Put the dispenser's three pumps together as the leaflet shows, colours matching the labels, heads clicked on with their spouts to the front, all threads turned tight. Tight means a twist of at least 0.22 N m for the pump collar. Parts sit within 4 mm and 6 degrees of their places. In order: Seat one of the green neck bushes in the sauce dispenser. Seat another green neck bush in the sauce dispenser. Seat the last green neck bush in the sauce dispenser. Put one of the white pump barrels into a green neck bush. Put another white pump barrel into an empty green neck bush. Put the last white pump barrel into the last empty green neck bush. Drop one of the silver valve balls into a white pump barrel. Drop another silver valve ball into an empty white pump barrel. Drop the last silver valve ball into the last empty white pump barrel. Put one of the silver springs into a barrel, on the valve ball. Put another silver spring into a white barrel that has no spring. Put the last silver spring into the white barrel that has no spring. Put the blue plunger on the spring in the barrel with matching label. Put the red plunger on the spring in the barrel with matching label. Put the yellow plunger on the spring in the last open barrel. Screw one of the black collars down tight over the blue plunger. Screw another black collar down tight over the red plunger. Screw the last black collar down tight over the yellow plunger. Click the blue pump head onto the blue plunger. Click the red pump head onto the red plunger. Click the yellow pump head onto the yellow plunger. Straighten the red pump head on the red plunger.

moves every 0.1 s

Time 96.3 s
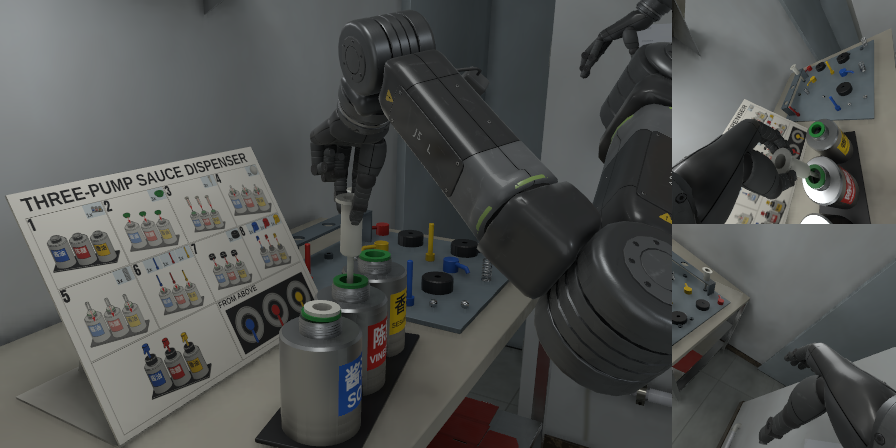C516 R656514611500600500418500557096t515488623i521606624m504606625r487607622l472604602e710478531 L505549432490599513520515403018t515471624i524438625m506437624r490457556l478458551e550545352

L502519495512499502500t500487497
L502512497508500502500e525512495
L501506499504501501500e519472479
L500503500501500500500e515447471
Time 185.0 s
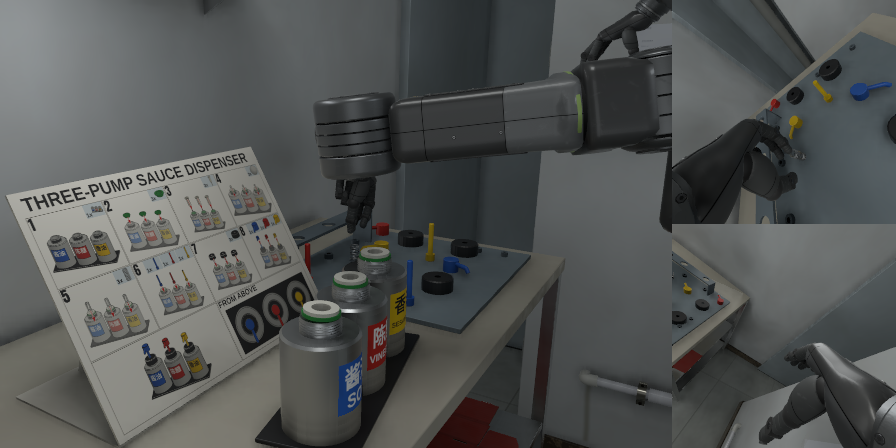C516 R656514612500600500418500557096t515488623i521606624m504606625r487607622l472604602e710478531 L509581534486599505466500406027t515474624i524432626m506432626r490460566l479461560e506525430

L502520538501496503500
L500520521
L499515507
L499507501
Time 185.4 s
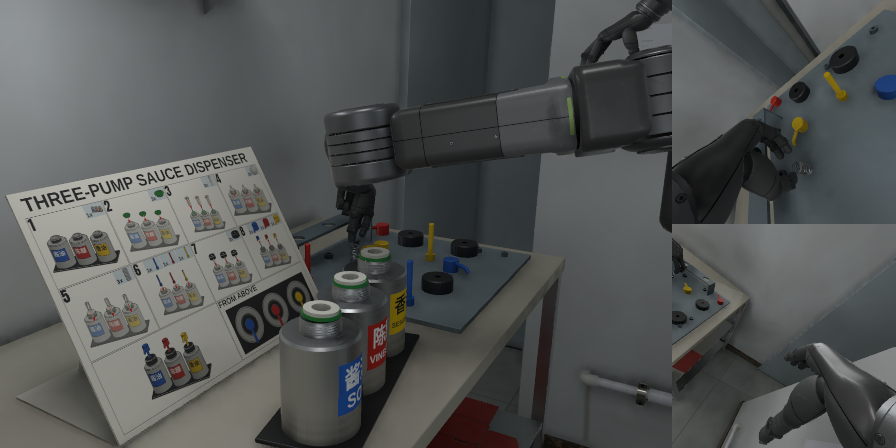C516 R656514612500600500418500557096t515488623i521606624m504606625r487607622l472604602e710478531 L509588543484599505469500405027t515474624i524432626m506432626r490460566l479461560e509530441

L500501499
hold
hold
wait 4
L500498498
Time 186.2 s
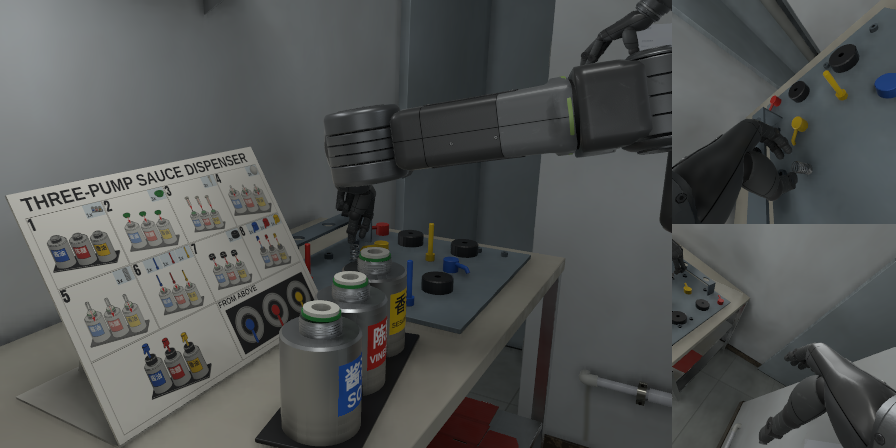C516 R656514612500600500418500557096t515488623i521606624m504606625r487607622l472604602e710478531 L509588543484599505469500405027t515474624i524432626m506432626r490460566l479461560e509530441

L500498497
hold
hold
hold
L501505497500499500500
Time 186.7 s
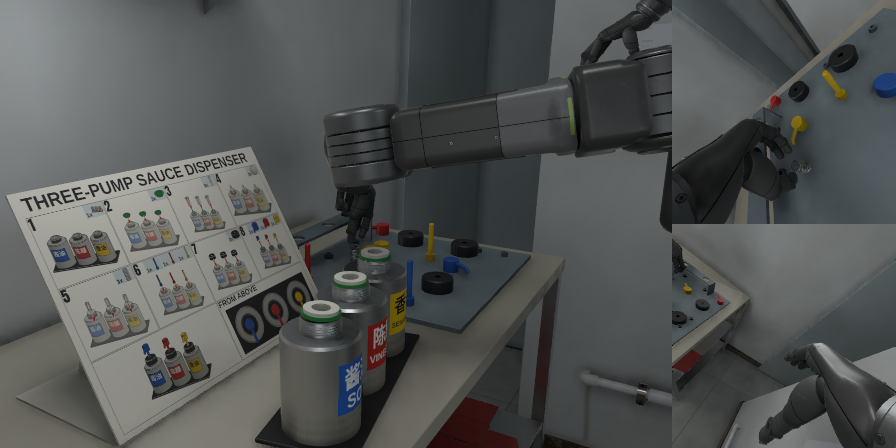C516 R656514612500600500418500557096t515488623i521606624m504606625r487607622l472604602e710478531 L509588542484599505469500405027t515474624i524432626m506432626r490460566l479461560e509530441

L501512495
L501515495
L500513497
L501507499
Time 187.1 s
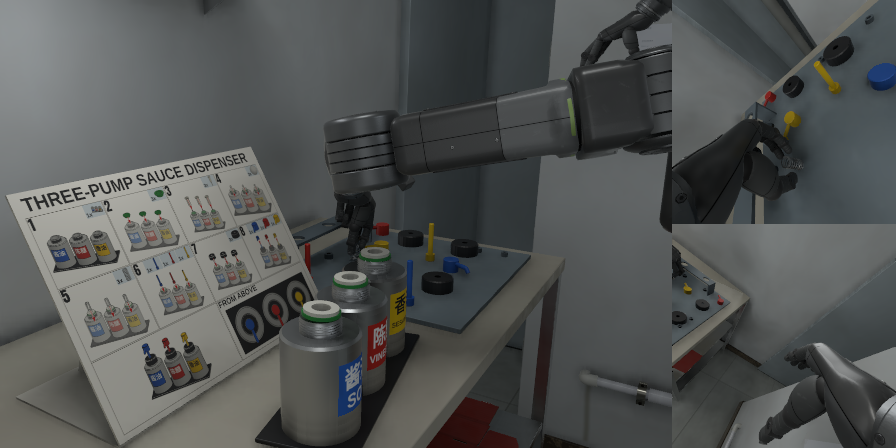C516 R656514612500600500418500557096t515488623i521606624m504606625r487607622l472604602e710478531 L509594541484599505469500405027t515474624i524432626m506432626r490460566l479461560e509532440

hold
hold
hold
Lt500495500i499506500m500506499
hold
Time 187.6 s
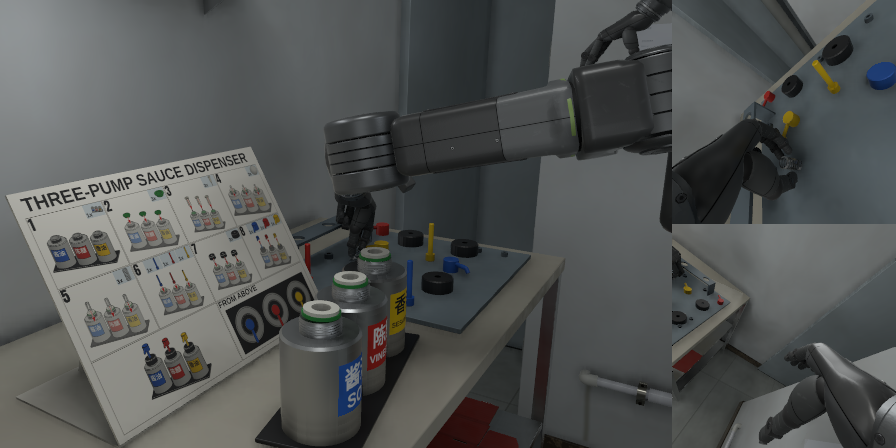C516 R656514612500600500418500557096t515488623i521606624m504606625r487607622l472604602e710478531 L510595541484599505469500405025t515474624i524433626m506433626r490460566l479461560e509532440

Li500506500m500506500
Lt500496500i500506500m500505500
Lt500496500i500506500m500505500
Lt500496500i500506500m500503500
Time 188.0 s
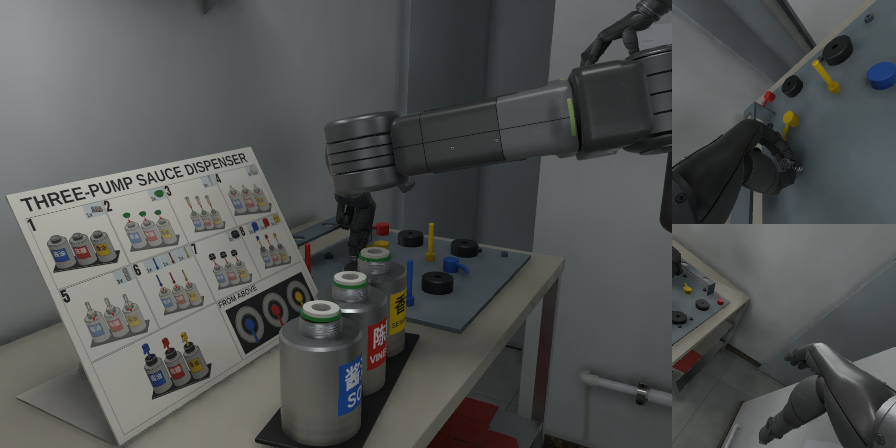C516 R656514612500600500418500557096t515488623i521606624m504606625r487607622l472604602e710478531 L510594541484599505469500405013t515469625i524442626m506440626r490460566l479461560e509532440

Lt500501500i500506500m500500499
Lt500495499i500502499m500502499
Lt501490497i499503498m500505498r500500497l500500498
Lt501492498i499500499m500503499l501500497
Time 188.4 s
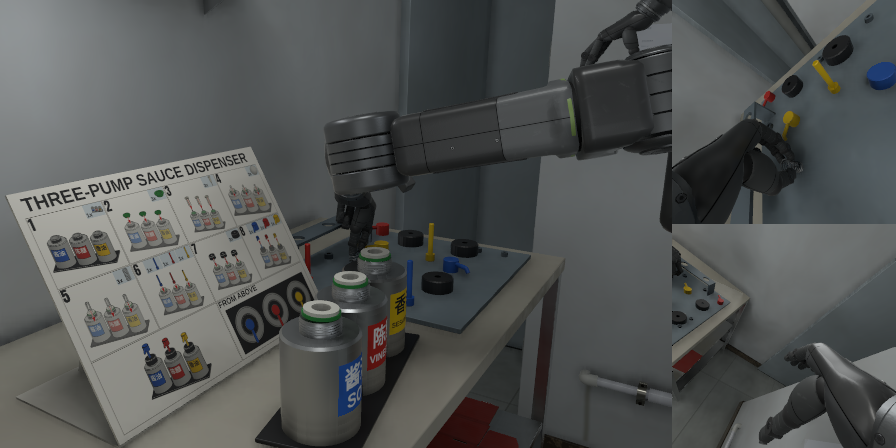C516 R656514612500600500418500557096t515488623i521606624m504606625r487607622l472604602e710478531 L510594541484599505469500405011t515468624i524444625m506440626r490460565l478461559e509532440

Lt501493498i499502499m500504499r500500497
Lt500493498m500504498r500500497l501499497
Lr500500497
Lm500505498r500500497l500500498
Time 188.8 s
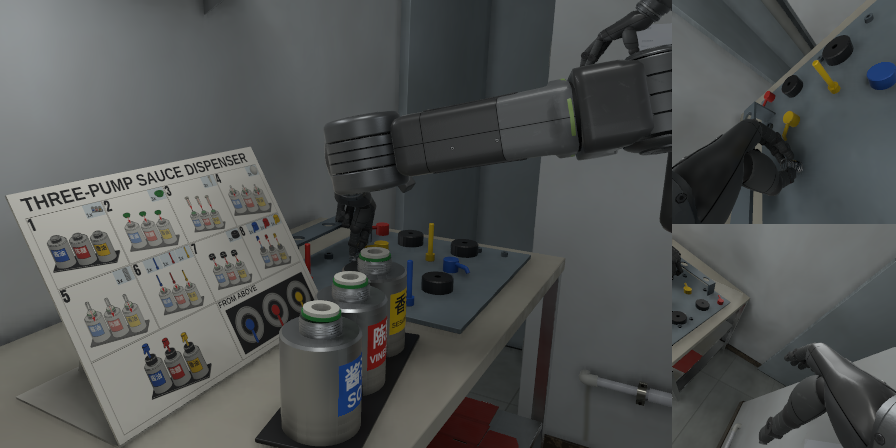C516 R656514612500600500418500557096t515488623i521606624m504606625r487607622l472604602e710478531 L510594541484599505469500405011t516468624i524443626m506440625r490460561l479460555e509532440

Lr500499497l500500498
L500497499
L500489499
L501479496501500500500r500499499l500499499e497490495
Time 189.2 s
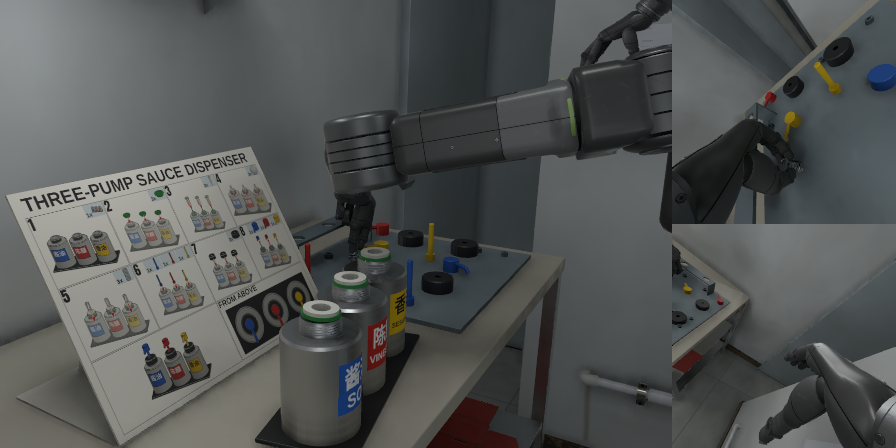C516 R656514612500600500418500557096t515488623i521606624m504606625r487607622l472604602e710478531 L509592541484599505469500405011t516468624i524443625m506440625r490459559l479460553e509532440

L501472484503502500500e493486481
L501470469504504499500
L501471454506506497500r499499499
L502472444507507496500t500492498m500506498l500500499
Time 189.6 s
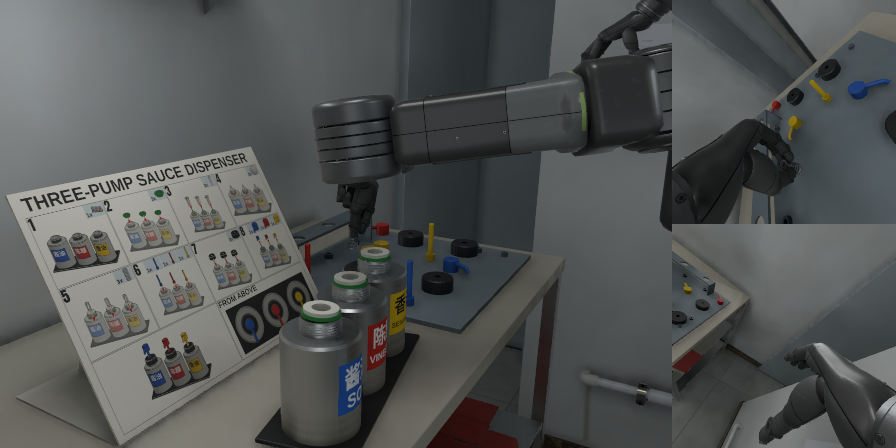C516 R656514612500600500418500557096t515488623i521606624m504606625r487607622l472604602e710478531 L510581528487598513464507407009t516467624i523446625m506440626r490458558l478459553e506526426

L502473439507508496500i500503499m500506497r500499499l500499499
L502474437507508496500t499491497r500499499l500499499
L502474437508509495500m499508497r500499499
L502474438508509495500r500499499l500500499
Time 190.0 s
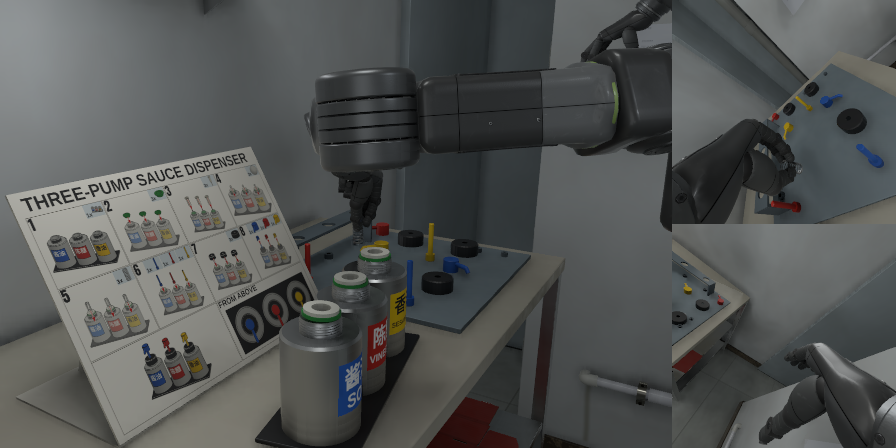C516 R656514612500600500418500557096t515488623i521606624m504606625r487607622l472604602e710478531 L511570503494597524454519413007t516466624i523447624m506439626r490457557l478458552e507518399

L502474438507509495500
L502475438507508495500e525477446
L501475438507508494500e529484448
L501475438507509494500
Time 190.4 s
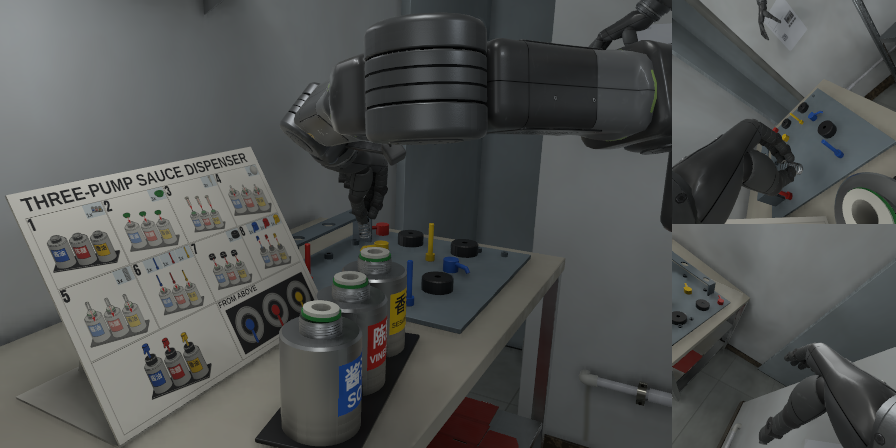C516 R656514611500600500418500557096t515488623i521606624m504606625r487607622l472604602e710478531 L511560479504594534447531421007t516466624i523448624m506440626r490457556l478458551e517508376

L501478440507509494500
L501481443506508494500e529502465
L501490454505506495500e523510474
L501499467503505496500e517515481
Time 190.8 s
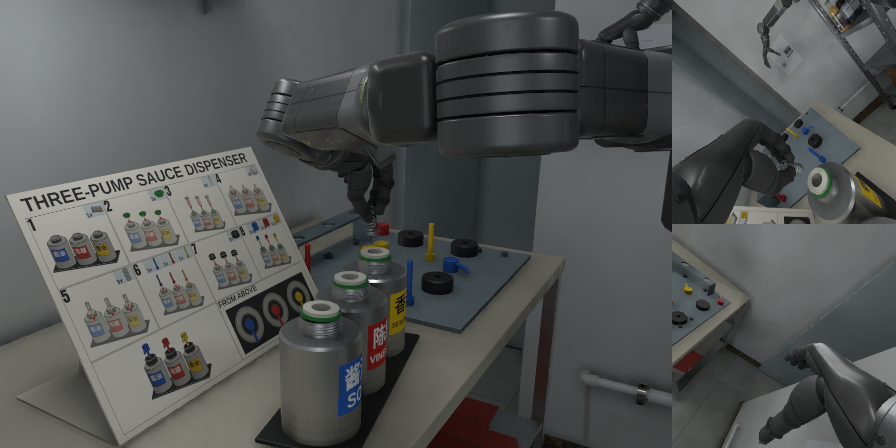C516 R656514611500600500418500557096t515488623i521606624m504606625r487607622l472604602e710478531 L512554460512591541442540429007t516466624i523448624m506440626r490457556l478458551e529508361

L501509482e508516491
L500513493
L500510499
Lt498492498m500509496
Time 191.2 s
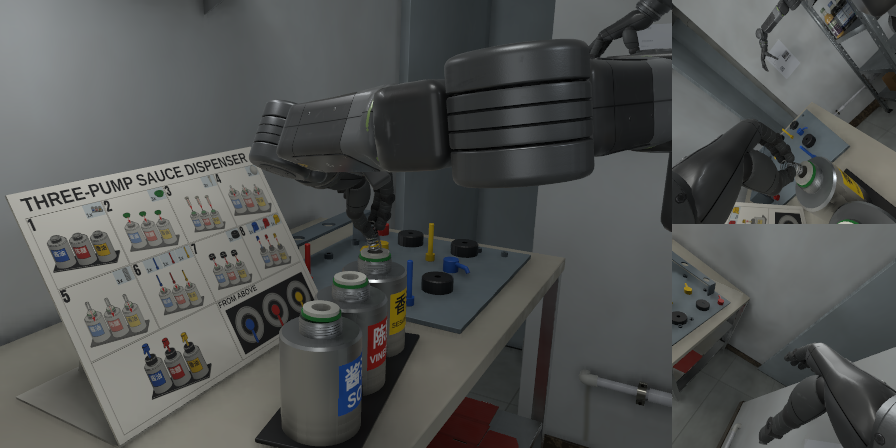C516 R656514611500600500418500557096t515488623i521606624m504606625r487607622l472604602e710478531 L512559455516590541441542431007t516466624i523448624m506440626r490457556l478458551e531512359

L501500501
hold
hold
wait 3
L501499502
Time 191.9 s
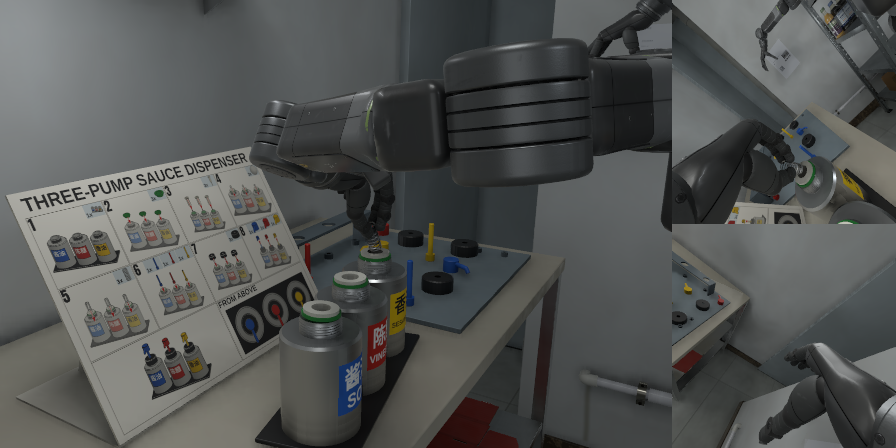C516 R656514611500600500418500557096t515488623i521606624m504606625r487607622l472604602e710478531 L512559455515590541441542431007t516466624i523448624m506440626r490457556l478458551e531512359

hold
hold
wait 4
L501501498501501500500
L502503496
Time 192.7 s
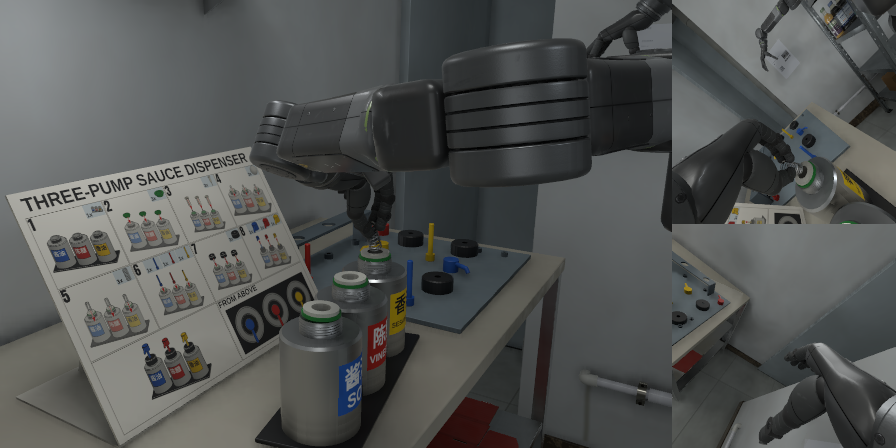C516 R656514611500600500418500557096t515488623i521606624m504606625r487607622l472604602e710478531 L512559455516590541441542431007t516466624i523448624m506440626r490457556l478458551e531512359

L501503496
L500503498
L498503498
L497503497
